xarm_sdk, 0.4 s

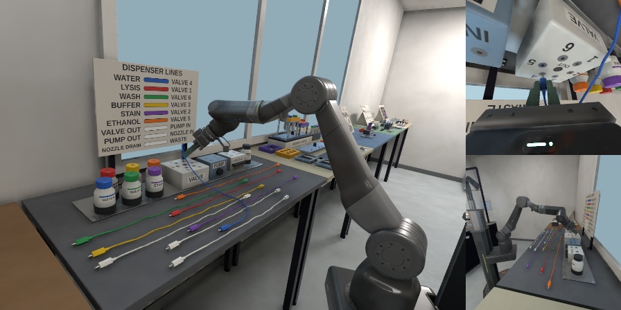R 749 -311 109, 70 10 -71, -14 99 0, 14. Base. Camera 370 615 410, 19 -94 -28, -97 -22 9
arm.set_servo_cartesian([748.6, -311.1, 109.4, -179.9, 44.9, -171.6])
arm.set_gripper_position(104)
base.move(0.0, 0.0, 0.0)

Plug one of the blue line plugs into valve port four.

arm.set_servo_cartesian([748.4, -311.6, 91.8, -179.8, 43.7, -171.6])
arm.set_gripper_position(0)
base.move(0.0, -0.1, 0.0)
